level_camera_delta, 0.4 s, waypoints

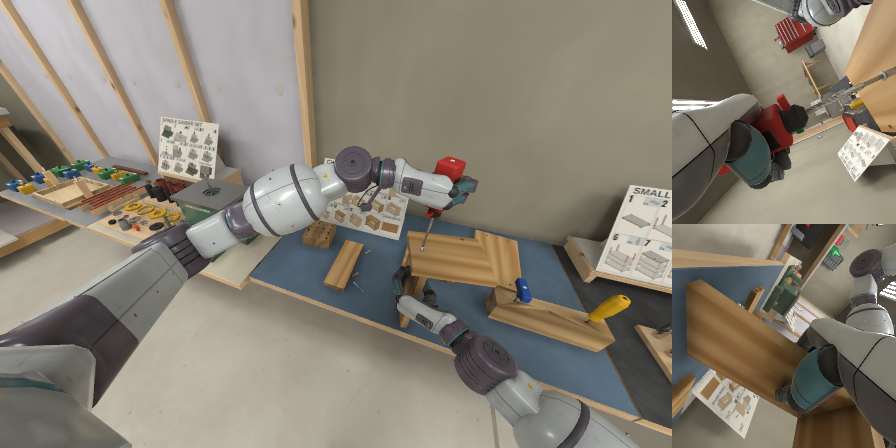R 220 517 418, 17 -1 99, -99 1 17, 11, tips 19 39 153, 27 71 154, 5 71 154. L 290 237 444, 92 6 39, -40 10 91, 0, tips 13 -54 142, 28 -39 132, 7 -43 97. Base. Head 22 38. Camera 1448, 0 62 79, 100 0 0

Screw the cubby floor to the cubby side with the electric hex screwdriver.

R500502499500500500489t509539483i502472487m501488494 L501506500500500499500t504478490i499505496m501504495 B500500500
